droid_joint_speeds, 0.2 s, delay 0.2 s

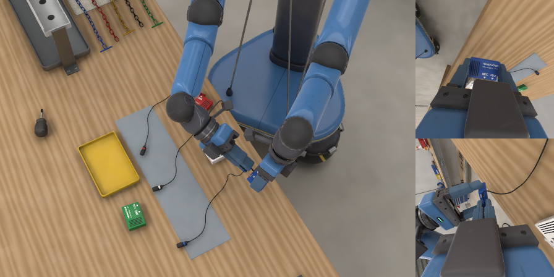R joints -14 72 29 54 -79 15, 756 132 85, 9 84 -54, 3 -54 -84, 7. L joints 2 71 45 15 -109 82, 760 183 68, 10 -24 -97, 97 -19 15, 64. Torso joints 448. Camera 1475 365 1498, -46 -22 -86, -41 91 -1

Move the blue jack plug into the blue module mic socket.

[0.00, 0.00, -0.01, 0.00, 0.01, -0.01, 1.00, 0.00, 0.00, 0.00, 0.00, 0.00, 0.00, 0.42, 0.000]
